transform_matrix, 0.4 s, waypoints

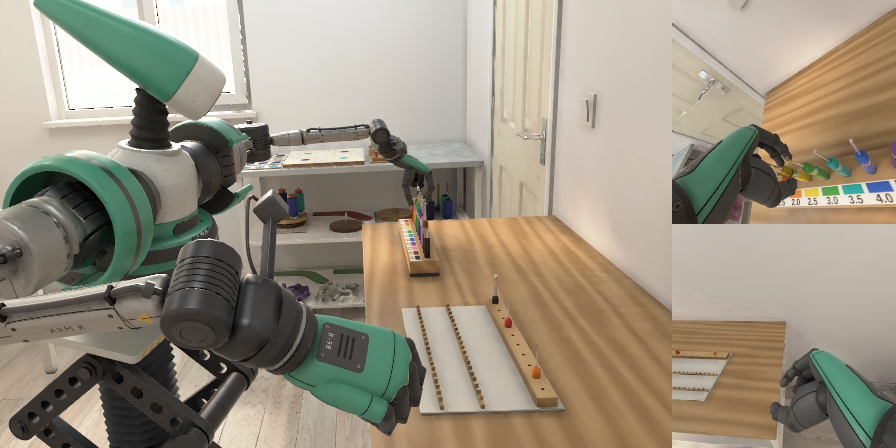R 512 -387 211, 1 60 -80, 100 -3 -1, 13, tips 15 27 124, 15 67 126, 6 44 74, -10 41 66, -21 39 60. L 427 698 122, -3 5 -100, -85 -53 0, 23, tips 15 -28 124, 24 -66 125, 6 -66 125, -10 -41 64, -21 -39 57. Base. Camera 603 -880 522, -24 93 -28, 97 24 -5
right matrix: 0.029 0.999 0.015 0.512 0.798 -0.032 0.602 -0.387 0.602 -0.006 -0.799 0.211; gripper: 0.013; thumb: 0.015 0.027 0.124; index: 0.015 0.067 0.126; middle: 0.006 0.044 0.074; ring: -0.010 0.041 0.066; little: -0.021 0.039 0.060
left matrix: 0.530 -0.848 -0.032 0.427 -0.846 -0.531 0.054 0.698 -0.063 -0.002 -0.998 0.122; gripper: 0.023; thumb: 0.015 -0.028 0.124; index: 0.024 -0.066 0.125; middle: 0.006 -0.066 0.125; ring: -0.010 -0.041 0.064; little: -0.021 -0.039 0.057
base: 0.000 0.000 0.000

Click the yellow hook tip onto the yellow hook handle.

right matrix: 0.029 0.999 0.015 0.512 0.798 -0.032 0.602 -0.388 0.602 -0.006 -0.799 0.210; index: 0.015 0.066 0.125
left matrix: 0.493 -0.870 -0.025 0.427 -0.869 -0.493 0.048 0.699 -0.054 -0.002 -0.999 0.148; thumb: 0.015 -0.028 0.125; ring: -0.010 -0.041 0.065; little: -0.021 -0.039 0.059
